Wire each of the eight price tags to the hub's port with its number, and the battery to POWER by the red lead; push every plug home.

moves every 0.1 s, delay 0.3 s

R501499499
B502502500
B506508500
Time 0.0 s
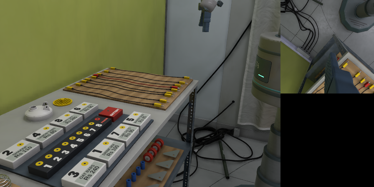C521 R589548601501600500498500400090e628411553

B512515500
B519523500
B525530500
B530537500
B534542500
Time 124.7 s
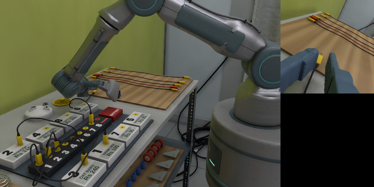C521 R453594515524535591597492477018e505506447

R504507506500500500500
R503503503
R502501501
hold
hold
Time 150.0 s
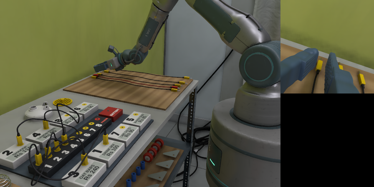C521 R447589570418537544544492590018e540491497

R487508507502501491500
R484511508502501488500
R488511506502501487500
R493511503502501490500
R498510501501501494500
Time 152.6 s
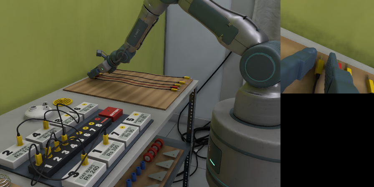C521 R440594572427550546543481588018e535494495

R519489489499498512500
R511493493499499508500
hold
hold
hold
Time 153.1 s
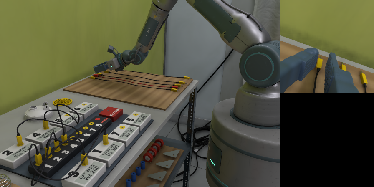C521 R448588567417535543543492590018e540490496

R495508503500499500500
R488516506501498500500
R485520508500497499500
R486517508500497500500
R490513506
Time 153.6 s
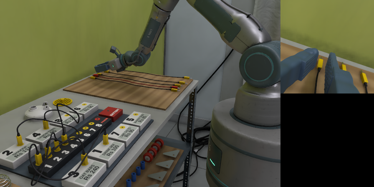C521 R447590568416534542542493590018e539494499

R492510504
R494506503
R496505502
R498502501
hold
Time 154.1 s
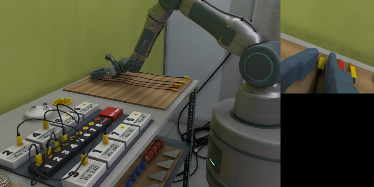C521 R440599572415534539539493592018e535503502

hold
hold
R501500499500500499483
hold
hold
hold
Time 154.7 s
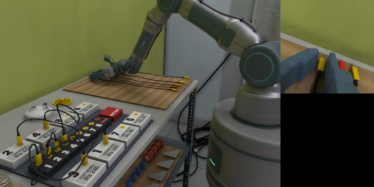C521 R439600572414534539539493592017e534504502

R501498499501500500500
R500488497
R499475493501498498500
R496461485503495495500
R493455478506492492500
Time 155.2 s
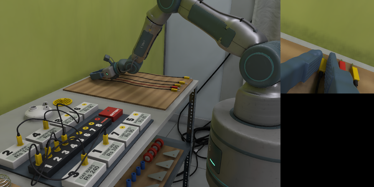C521 R439600572415534539539492592011e535503502

R490453472508488489500
R488454470509486487500
R490457472509486486500
R491460473509486487500
R494463473509486488500
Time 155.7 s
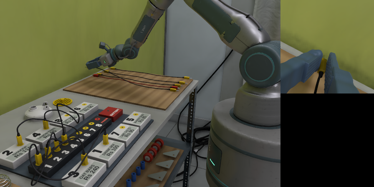C521 R434577561415544530521477595011e540485491

R498467470508487488500
R505472463509486487500
R513478457510485485500
R522489452511484484500
R529499451511484484500
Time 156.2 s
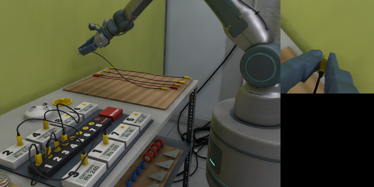C521 R432560548421558519493461592011e545473479

R533505451510483484500
R535507452510483483500
R536508452510483483500
R535509451510483483500
R535509452510483483500
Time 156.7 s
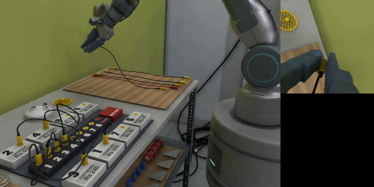C521 R445557523436576512456451575011e554461465

R536508453511483483500
R536508452511483482500
R536508452510484482500
R536508453510484483500
R537508453510483483500
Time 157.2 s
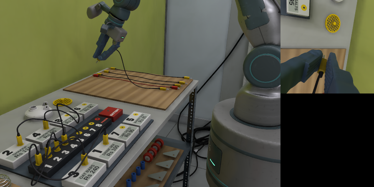C521 R462561499457589513423456547010e563454451

R537508453510483483500
R536508454510484483500
R536510454510485483500
R535514455509485484500
R532523460507488487500
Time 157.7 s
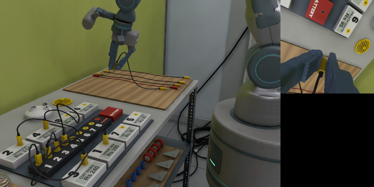C521 R480565475480595522404476514010e570450440

R527532468505491490500
R517535480503494493500
R509531491501497496500
R504518498
R502506500
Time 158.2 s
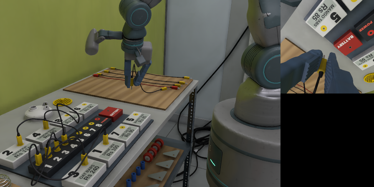C521 R495577455495594534401498490010e566451434

hold
hold
hold
hold
hold
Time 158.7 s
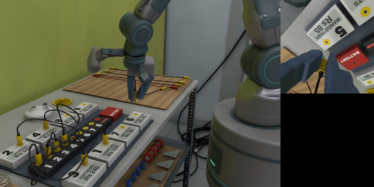C521 R496584454496594534401500489010e562453434

R501499501
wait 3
R502511498501500500500
R503521496
R502522496501500500500
R501515498
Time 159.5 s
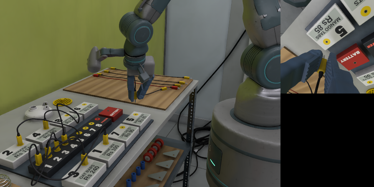C521 R496584454496594534401500489010e561453433

R502510499
R502507499
R501507499
R501506500
R501504500
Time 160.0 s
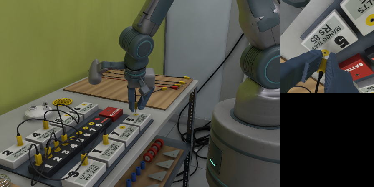C521 R497594453496593535401500489010e554456432

hold
hold
hold
R502503501
R502506501
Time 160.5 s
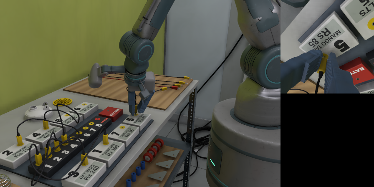C521 R497596452496593536401500489010e552457432

R501507501499500500500
R502508500496500500500
R502508500490500499500
R502507498485500498500
R502507498483500498500
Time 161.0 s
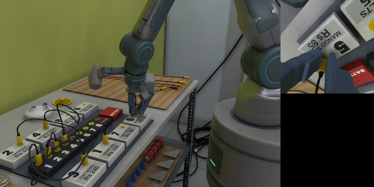C521 R497597452496594534401500489010e551457432

R501507497484500499500
R501508498
R501509499499500500500
R501509499502500500500
hold
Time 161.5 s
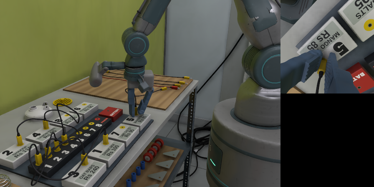C521 R497598451499599512401500489010e552457438

hold
R501504500499500500500
R501500500500500500510
R501499500501500500507
hold
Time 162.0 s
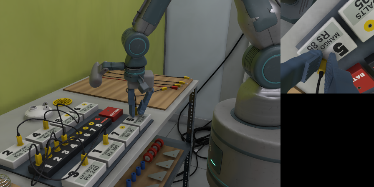C521 R497598451499599515401501489010e552457438

hold
R501497499
R501488496
R501476493
R501462491
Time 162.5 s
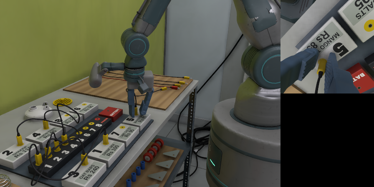C521 R497598451499599516401501489018e552457437

R502454491499499500500
R502452493499498498500
R503456499498496496500
R506470513496491493500
R510484527494487489500
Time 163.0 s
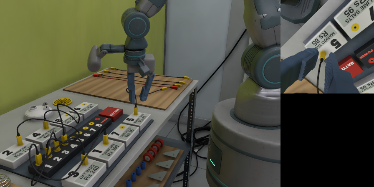C521 R497578447499599515401501487018e568451435

R511495535493483485500
R512501536492480482500
R512505536491477481500
R513505536491476481500
R514505536491477481500
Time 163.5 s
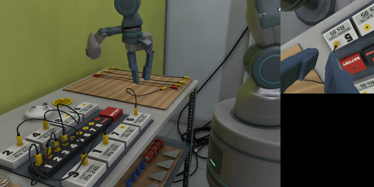C521 R502570460519598506410519462018e565452441

R513504536491477480500
R513504536491476480500
R512504536491476481500
R513504537491477481500
R512504537491476480500
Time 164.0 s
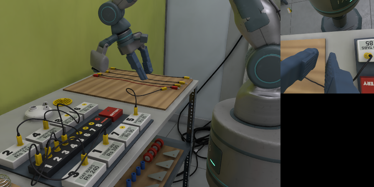C521 R508573480550586504446535424018e547461452

R512504537491476480500
R511503537491476480500
R512503537491476481500
R511504538491476481500
R511506537491476481500
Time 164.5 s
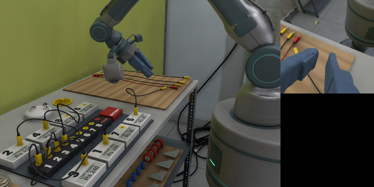C521 R514575500574565517496529404018e533473461

R510508536492477481500
R511513532492478483500
R511518527493481485500
R510521517495485488500
R507521508496488492500
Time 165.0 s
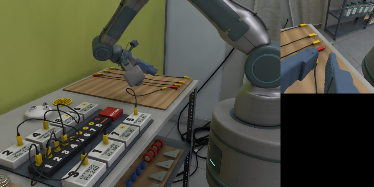C521 R519580520581543540542505409018e525483467

R504512502498493496500
R502504500
hold
hold
hold
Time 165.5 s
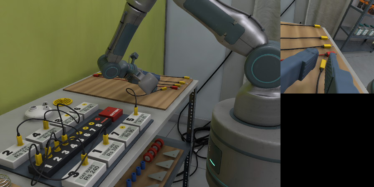C521 R522588525578535552557493418018e521489469

hold
R501498498
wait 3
R511510502500501500500
R521521504500503499500
R523523506
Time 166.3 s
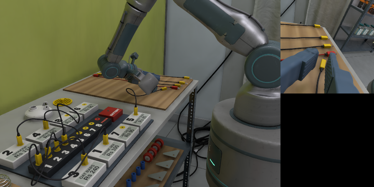C521 R522588525578535551557493418018e521488468

R518519505501502500500
R513513504
R510509502500500500500
R506504501
hold
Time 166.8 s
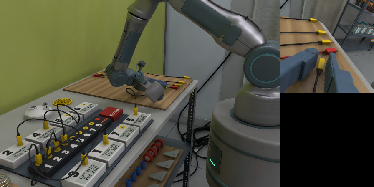C521 R532599528581534549554493416018e520494474

hold
R501500499499500500483
hold
hold
hold
hold
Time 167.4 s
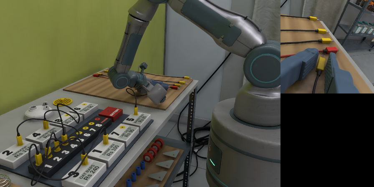C521 R532600529580534549554493416016e520494475

hold
R501494498
R499482496499499500500
R495469491497497501500
R491461485493495501500
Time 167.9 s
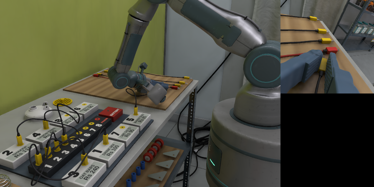C521 R532598528580534549554492416010e520494475

R487457480489492501500
R483457477486489502500
R479460473484487502500
R477466468482486502500
R473474463481486502500
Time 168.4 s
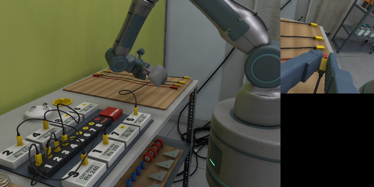C521 R527580520573544552564481426010e531476463

R471482459481485503500
R469490457481485503500
R469495456481486503500
R468499455480486502500
R468500454480485502500
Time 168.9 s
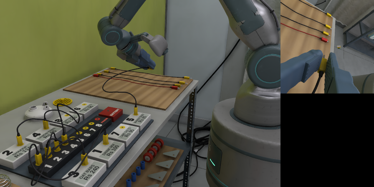C521 R512568501556565552582464456010e543463449

R468500454480485503500
R468499454480486503500
R468499454480486503500
R468500454480486503500
R468499454480486503500
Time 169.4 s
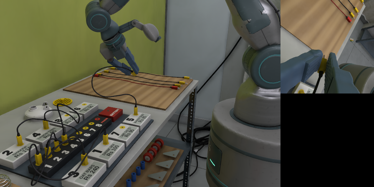C521 R493567474540584536591458499010e546460441

R468499453480485503500
R469499453479485503500
R469499453479486503500
R469499454480486503500
R469499454480486503500
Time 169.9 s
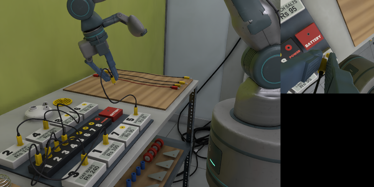C521 R477567452529594516588467534010e542462437

R469502453480486503500
R470506454481487503500
R473515459484489502500
R478527466487492501500
R485535476491495501500
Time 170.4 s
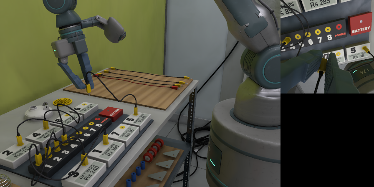C521 R460568427524596489576488564010e532469434

R492535488495497501500
R498525497497499501500
R501511500
hold
hold
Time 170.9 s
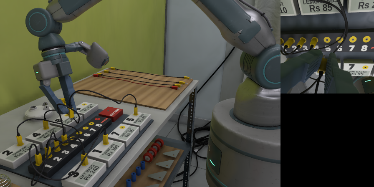C521 R453583416525594477569499573010e522479433

R501500501
hold
R501500502
R501500502
hold
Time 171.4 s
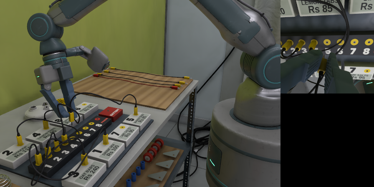C521 R453584417525594477569500573010e522479433

hold
R500510501
R499520501499500500500
R499521501
R500514501
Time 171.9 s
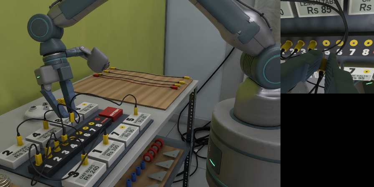C521 R453585417525594477569500573010e521480433

R501510501
R501508501
R501506500
R501506500
hold
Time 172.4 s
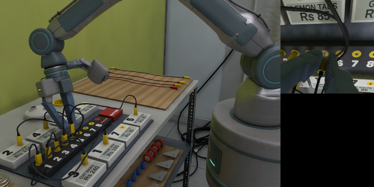C521 R452594418525594476569500573010e517484434

hold
hold
R501504501
R501507501
R501508501501500501500
R501508501503500503500
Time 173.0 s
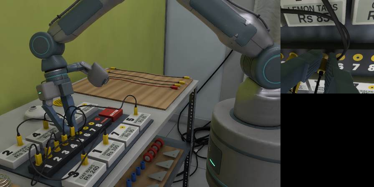C521 R452596417525594476569501573010e517485434

R500508501507500506500
R500507502510500509500
R499506503511500511500
R499507503510500511500
R500508503505500505500
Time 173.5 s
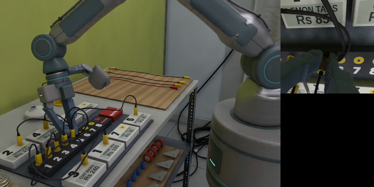C521 R452598417520596481569501573011e519482431

R500508502500500499500
hold
hold
hold
hold
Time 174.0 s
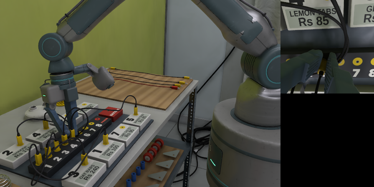C521 R451598418512599488569501572010e521480430

R501504501
R501500501500500500510
R501499501500500500507
hold
hold
R502496500
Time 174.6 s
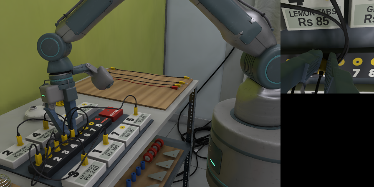C521 R451598418512598488569500572016e521480430

R499487502
R496475505
R495462507
R494453508
R494447507
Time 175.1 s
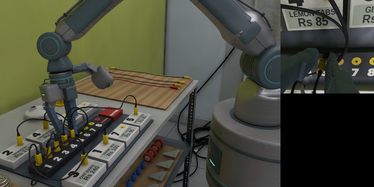C521 R450595419512599488569500572018e523478431

R494445507
R496445508
R499448512
R507455522503504498500
R517467533506508497500
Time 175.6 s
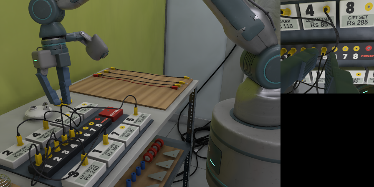C521 R447569423512599488569501572018e530472433

R526484541510513495500
R532500544513517493500
R534509545516520491500
R535512545518522491500
R536513545518524491500
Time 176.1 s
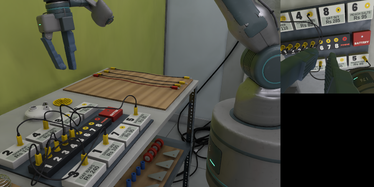C521 R455552438516599497579489561018e537466437

R536512545518524490500
R536511545519524490500
R536512545519524490500
R537512544519524490500
R537512544519523490500
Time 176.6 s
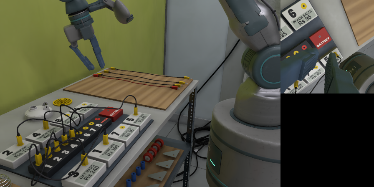C521 R473558462535592517591463516018e538465442

R536511543519523490500
R536512543518524490500
R536511543518524490500
R536511542518523491500
R536511541519523491500
